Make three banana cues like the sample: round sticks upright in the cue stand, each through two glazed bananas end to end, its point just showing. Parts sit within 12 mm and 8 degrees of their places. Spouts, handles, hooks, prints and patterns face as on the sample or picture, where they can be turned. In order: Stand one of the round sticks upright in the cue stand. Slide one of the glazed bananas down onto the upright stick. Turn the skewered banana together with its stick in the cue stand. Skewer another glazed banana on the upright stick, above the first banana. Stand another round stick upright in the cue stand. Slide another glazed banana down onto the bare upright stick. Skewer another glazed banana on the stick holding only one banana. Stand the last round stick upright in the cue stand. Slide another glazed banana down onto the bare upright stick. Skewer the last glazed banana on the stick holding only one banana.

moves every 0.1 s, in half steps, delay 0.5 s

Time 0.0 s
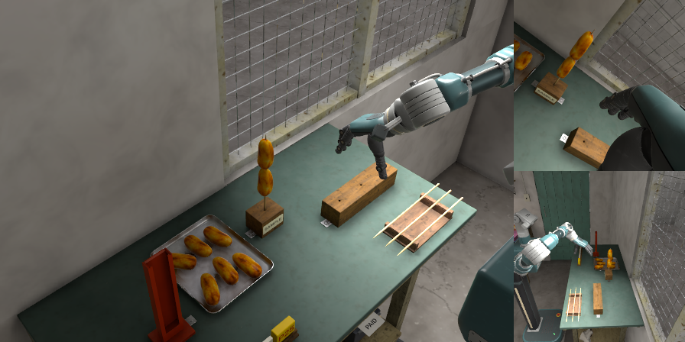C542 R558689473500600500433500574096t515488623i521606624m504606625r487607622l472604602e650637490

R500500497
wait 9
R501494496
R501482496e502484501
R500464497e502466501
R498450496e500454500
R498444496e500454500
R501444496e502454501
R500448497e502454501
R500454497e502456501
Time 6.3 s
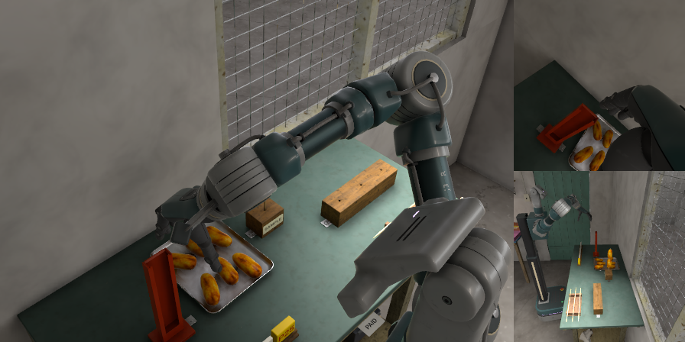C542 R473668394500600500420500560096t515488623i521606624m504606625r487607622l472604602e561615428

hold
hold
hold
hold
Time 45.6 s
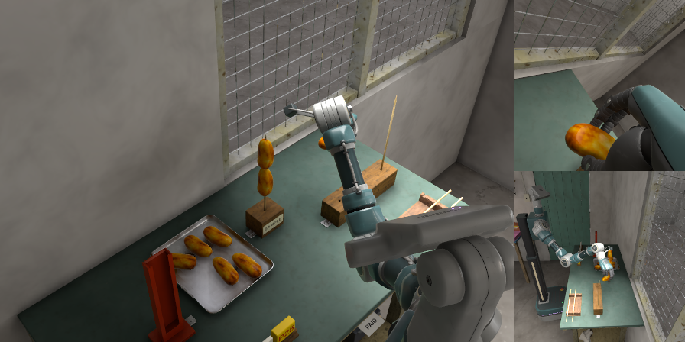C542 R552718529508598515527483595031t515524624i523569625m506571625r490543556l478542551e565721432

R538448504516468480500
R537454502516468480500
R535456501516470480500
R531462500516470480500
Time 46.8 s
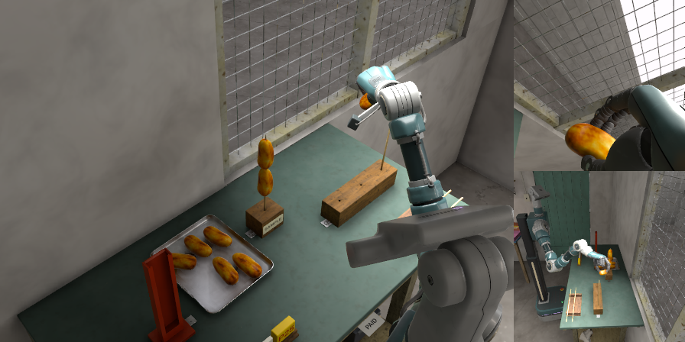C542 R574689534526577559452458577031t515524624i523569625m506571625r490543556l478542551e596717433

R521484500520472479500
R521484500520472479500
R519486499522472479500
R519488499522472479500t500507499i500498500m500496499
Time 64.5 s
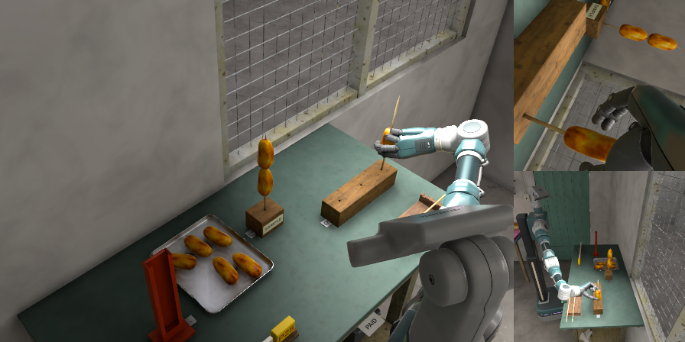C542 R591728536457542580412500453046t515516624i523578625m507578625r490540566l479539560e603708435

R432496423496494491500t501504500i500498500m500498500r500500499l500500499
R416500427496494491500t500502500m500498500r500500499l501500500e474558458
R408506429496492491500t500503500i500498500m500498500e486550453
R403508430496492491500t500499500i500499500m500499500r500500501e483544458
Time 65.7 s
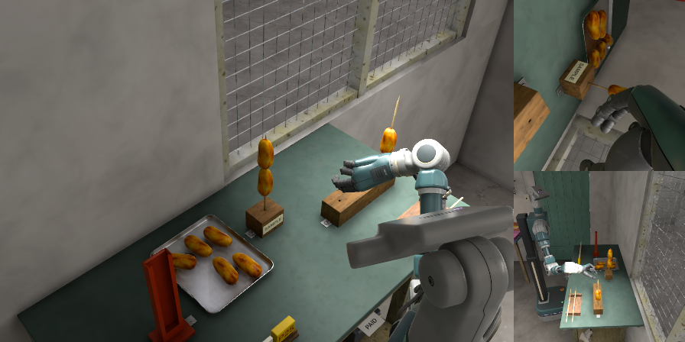C542 R556728501458554573418511445040t515519624i523574625m506574625r490540566l479539560e592737414

R395514452495488488500e460502501
R394516456493488488500e456496509
R392516462494484486500e452490518
R391518468492482483500e445482526
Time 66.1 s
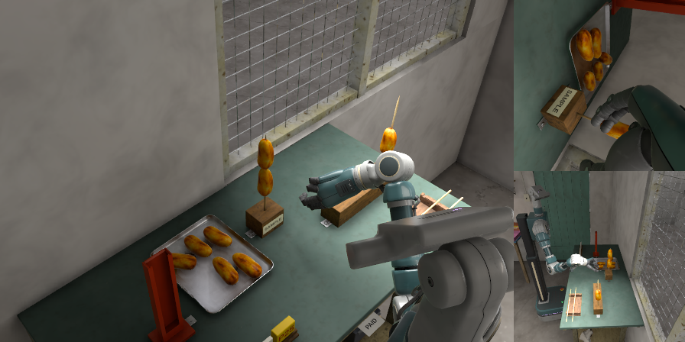C542 R535731490459559570421515440040t515519624i523574625m506574625r490540566l479539560e585742409

R390518470491478481500e437474532
R392518472489476480500e430466537
R392518472486472482500
R392520472486470482500
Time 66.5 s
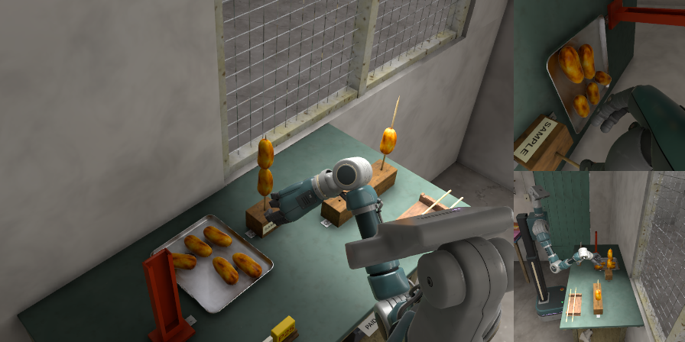C542 R514735481459565564428519434040t515519624i523574625m506574625r490540566l479539560e576743408

R393522468486470482500
R396522465486470482500
R404524463486468484500
R414526466486468484500
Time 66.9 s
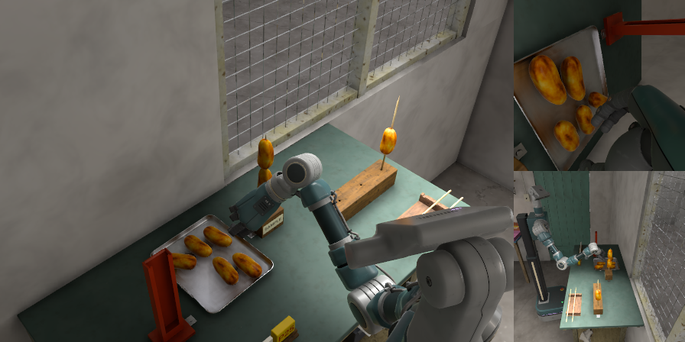C542 R491739475460575552442523422040t515519624i523574625m506574625r490540566l479539560e564739414

R433526473487472486500
R450522480489476489500
R471516486492482492500
R486510492495488495500
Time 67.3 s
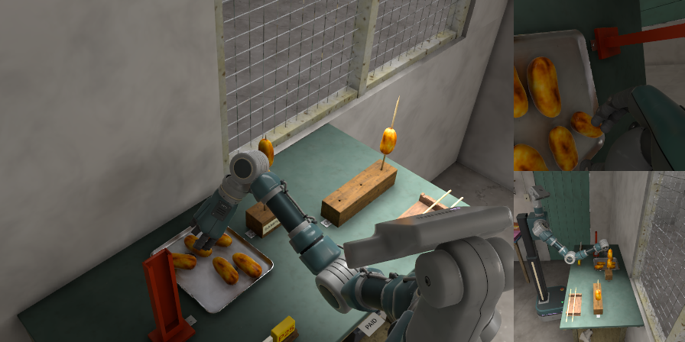C542 R469745468461585535463521409040t515519624i523574625m506574625r490540566l479539560e547728421

R495504495499494498500
hold
R501498496
hold
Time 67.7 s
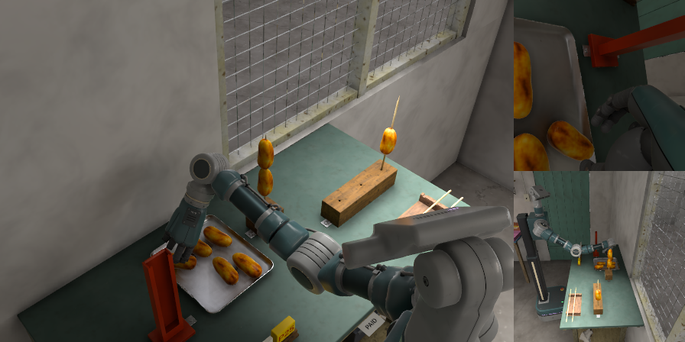C542 R456750463464591520484515402040t515519624i523574625m506574625r490540566l479539560e532716423

hold
hold
R502498499
hold
R502498499
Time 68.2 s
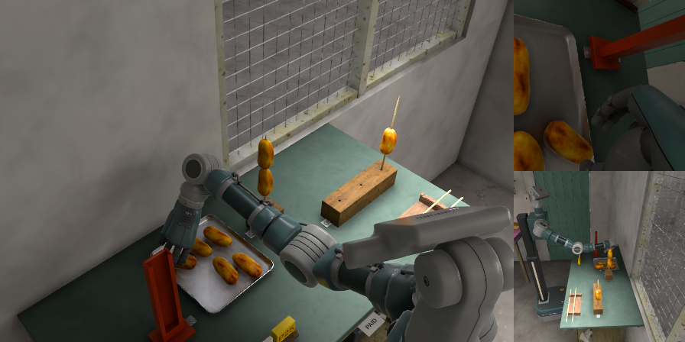C542 R454751463465592517488514402040t515519624i523574625m506574625r490540566l479539560e529711424

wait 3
R503506497500498500500
R505514497500496500500
R509524498500494500500
R509530498500494500500
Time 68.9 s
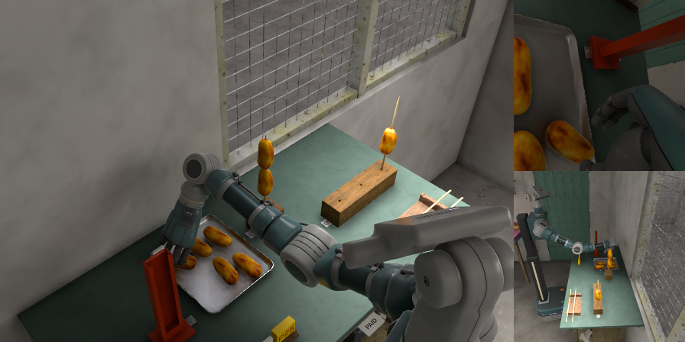C542 R455751463465592517488514402040t515519624i523574625m506574625r490540566l479539560e529711424

R506534500500494500500
R504532499t500503500i500497500m500497500
R502524499t500505500i500495500m500495500
R502516499t500505500i500495500m500495500
R501506498t500505500i500495500m500495500
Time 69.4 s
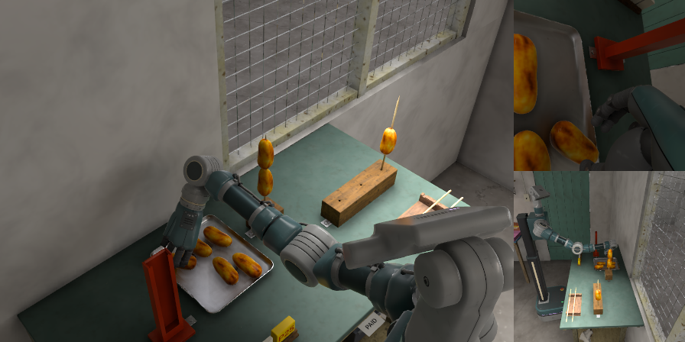C542 R455754463465592516490514401040t515519624i523574625m506574625r490540566l479539560e529711424

R501502496t500499500i501500500m500495500
Rm500495500
Rt501505499i500497499m500499499r500500499
Rt501511498i499495499m500498499r500500497l500500498
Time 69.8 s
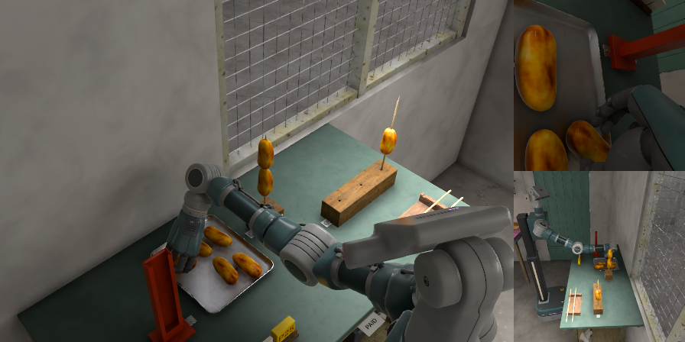C542 R456761464464592515493513401036t515521624i523572625m506572625r490540566l479539560e529710424

Rt502515497i499493499m500497498l500500497
Ri499494499r500500497
Rm500496499r500500497l501500497
R501498496t501512498r500500497
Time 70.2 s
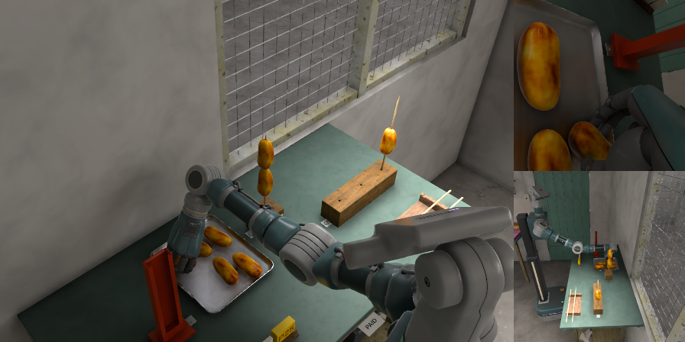C542 R456762464464592515493514401032t514521625i524570626m506567626r490540566l479539560e528710424

R501490496r500500497l501501498
R501480496r500500497l500500498
R504464495502502501500
R505454495506506502500m499495498r500501497l500500498
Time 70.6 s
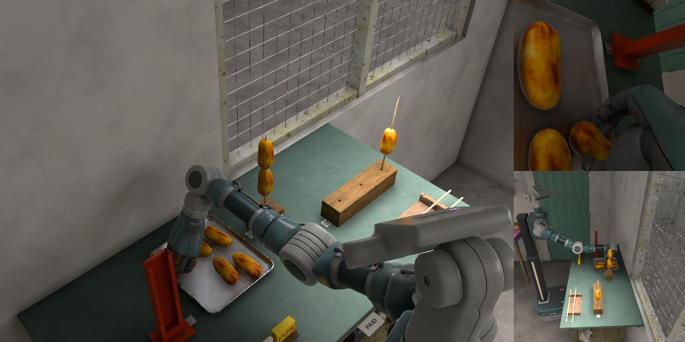C542 R456762464464592515493514401029t515524624i524569625m507567625r490540563l479539557e528710424

R510446494510512501500
R516442496515518500500
R526446497520524501500r499501499l500501499
R538452496525528501500e539550486
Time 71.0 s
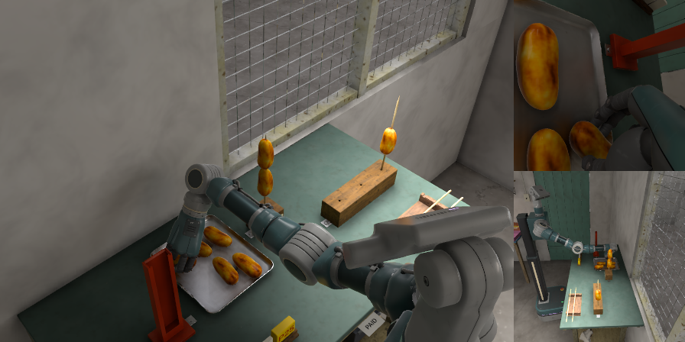C542 R456760464464592515493514401029t515524624i524569625m507568625r490540560l479540554e528710424

R551454497525530501500e544548485
R558452501527530501500r500501499l500501499e546540490
R567454506527532501500
R573454508527532501500
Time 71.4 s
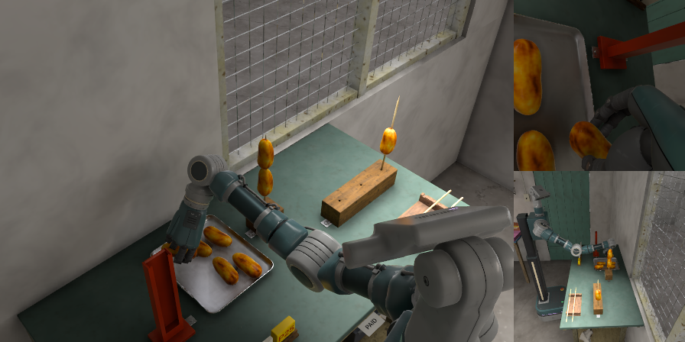C542 R458750464465591524485520403029t515524624i524569625m506567625r490541557l479540552e533716423

R576454511526530503500
R578454511526530503500
R581456514527530501500
R583454517527532501500e549514501
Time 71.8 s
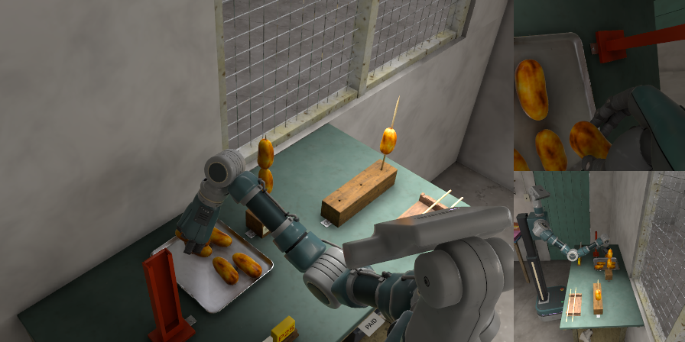C542 R467740465472584546466536413029t515524624i524569625m506567625r490542557l478541552e542726421

R583454521528532504500e549510501
R581454522528530504500e551508504
R582454527528530504500e552502506
R583454529528530504500e553500504
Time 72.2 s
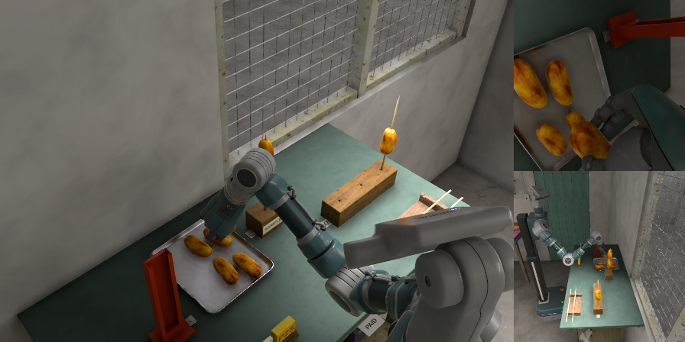C542 R483731469483573566448550431029t515524624i524569625m506567625r490542556l478541551e554731420

R583454531528530504500e555498505
R582454533530528504500e553498502
R583452537529528506500e551498502
R582452539529528506500e552498500
